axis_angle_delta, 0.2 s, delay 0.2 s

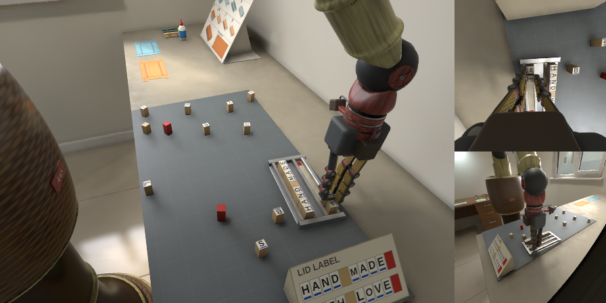R 732 -61 67, -8 0 -100, -100 -2 8, 17. Camera 443 -407 522, 14 75 -65, 98 -20 -2

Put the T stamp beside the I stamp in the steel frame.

position: -0.2 -0.2 -0.6; rotation: 0.00 -1.00 0.00 2.5; gripper: 1.4
